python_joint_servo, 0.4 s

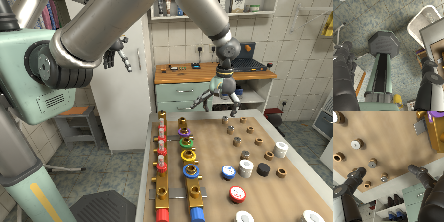R joints -17 130 -11 100 -52 32 14, 432 -566 125, 0 1 -100, -16 99 1, 82, tips 0 -54 145, 23 102 129, 0 46 146, -23 103 129. L joints 136 5 -106 106 -65 41 -76, 408 -47 239, 0 0 -100, 0 -100 0, 126, tips 0 76 145, 23 -74 147, 0 -74 147, -23 -74 147. Torso joints 739. Base. Camera -151 -726 482, 70 50 -52, 56 -83 -4
right.servo_j([-0.292, 2.266, -0.184, 1.740, -0.913, 0.567, 0.248])
right.gripper.move(0.082)
right.move_thumb(0.000, -0.054, 0.145)
right.move_index(0.023, 0.102, 0.129)
right.move_middle(0.000, 0.046, 0.146)
right.move_ring(-0.023, 0.103, 0.129)
left.servo_j([2.377, 0.095, -1.842, 1.856, -1.139, 0.714, -1.332])
left.gripper.move(0.126)
left.move_thumb(0.000, 0.076, 0.145)
left.move_index(0.023, -0.074, 0.147)
left.move_middle(0.000, -0.074, 0.147)
left.move_ring(-0.023, -0.074, 0.147)
torso.move(0.739)
base.move(0.000, 0.000, 0.000)

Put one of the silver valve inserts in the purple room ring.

right.servo_j([-0.648, 2.390, -0.081, 1.488, -0.682, 0.683, -0.348])
right.gripper.move(0.053)
right.move_thumb(0.000, -0.041, 0.145)
right.move_index(0.023, 0.102, 0.130)
right.move_middle(0.000, 0.027, 0.146)
left.servo_j([2.379, 0.095, -1.840, 1.857, -1.140, 0.717, -1.331])
